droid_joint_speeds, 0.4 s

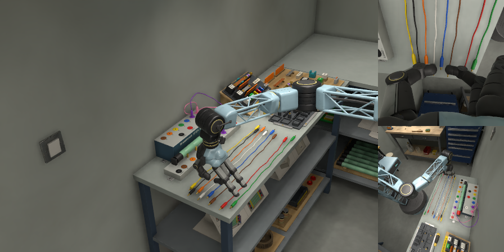R joints 23 101 96 90 77 -97 70, 763 237 66, 2 -2 -100, -100 8 -3, 17, tips 0 -21 157, 30 124 158, 0 19 160, -30 125 157. Torso joints 605. Base. Camera 141 1331 1099, 46 -71 -52, -86 -51 -7

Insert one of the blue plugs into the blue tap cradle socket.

[-0.02, 0.02, -0.03, -0.02, 0.01, 0.03, 0.04, 0.89, 0.000, 0.000, 0.000, 0.000, 0.000, 0.000, 0.000, 0.000, 0.000, 0.000, 0.000, 0.000, -0.001, 0.000, 0.000, 0.000]
